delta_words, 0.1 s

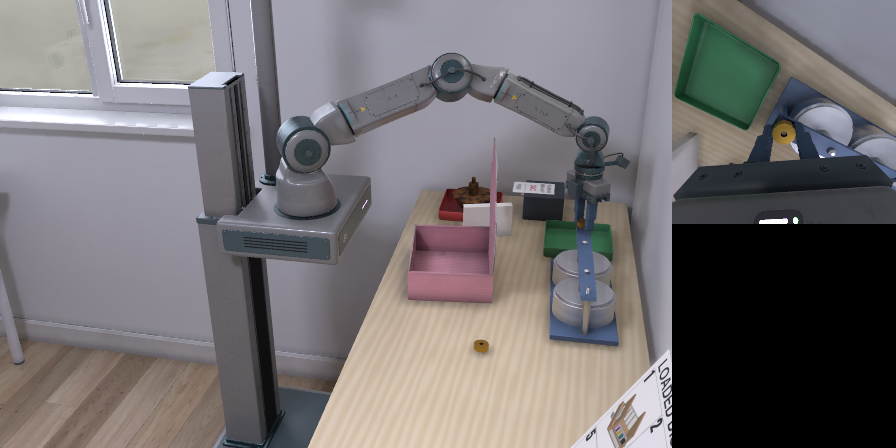R 565 826 1682, 0 100 -1, 33 -1 -94, 31. Base. Camera 958, -2 43 90, 100 5 0

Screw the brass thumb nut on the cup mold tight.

R up 2 away 1 ccw 2 close 13 B500500500
